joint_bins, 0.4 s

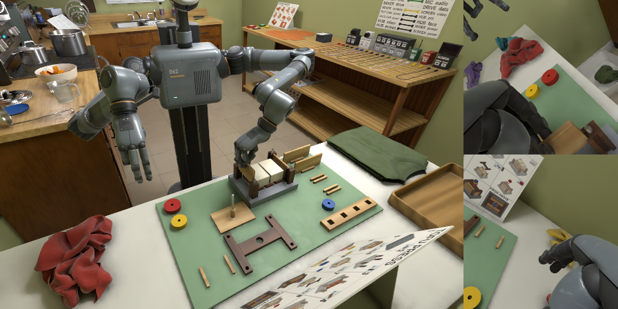R joints 42 51 -17 118 47 -101 44, 590 -223 254, 0 0 -100, 100 0 0, 96, tips 16 -12 122, 29 106 123, 6 107 124, -13 40 66. L joints 78 69 -72 108 115 -53 -34, 554 93 154, 1 -1 -100, -14 99 -1, 3, tips 17 -36 123, 24 -55 125, 6 -55 125, -14 -43 56. Torso joints 614. Camera 1155 -154 672, -76 25 -60, 31 95 0

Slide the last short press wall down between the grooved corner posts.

128 128 128 128 128 128 128 255 128 128 128 128 128 128 128 128 128 128 128 128 120 123 120 127 121 139 123 0 128 128 128 128 128 128 128 128 128 128 128 128 128
